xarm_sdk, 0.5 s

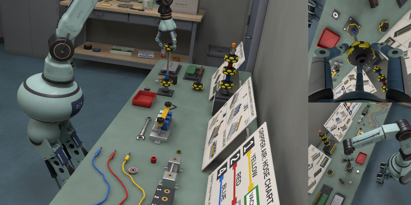R 476 270 279, 20 4 -98, 97 13 21, 62, tips 0 -38 146, 34 20 146, -34 20 146. Base. Camera 741 -1496 755, -16 89 -42, 97 21 8
arm.set_servo_cartesian([476.4, 270.2, 279.0, 168.1, -0.7, 97.8])
arm.set_gripper_position(369)
arm.move_thumb(0.0, -37.9, 145.6)
arm.move_index(34.2, 19.7, 145.8)
arm.move_middle(-33.8, 19.8, 145.6)
base.move(0.0, 0.0, 0.0)

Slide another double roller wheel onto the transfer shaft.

arm.set_servo_cartesian([478.6, 269.0, 271.1, 168.4, -0.6, 97.7])
arm.set_gripper_position(280)
arm.move_thumb(0.0, -6.9, 133.6)
arm.move_index(-3.8, -2.9, 125.8)
arm.move_middle(3.9, -2.2, 126.3)
base.move(-0.1, 0.0, 0.0)
